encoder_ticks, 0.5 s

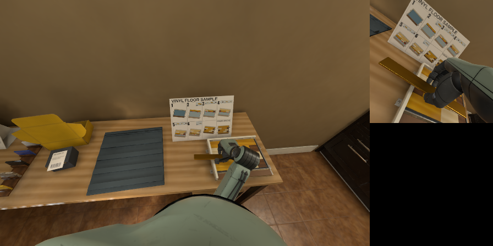R joints 14 4 128 22 -99 -27, 525 -18 990, 2 1 -100, 93 38 2, 27, tips 19 32 148, 31 78 150, 8 79 150, -13 51 67. Torso joints 705. Base. Head 23 49. Camera 102 30 1683, 61 26 -75, 39 -92 0
2211,2091,3508,2298,923,1746,27,19,32,148,31,78,150,8,79,150,-13,51,67,705,0,0,2048,2307,2601

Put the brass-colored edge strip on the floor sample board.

2404,2185,3362,2419,876,1550,13,21,44,146,30,72,148,7,73,148,-13,51,67,705,0,0,2048,2307,2601
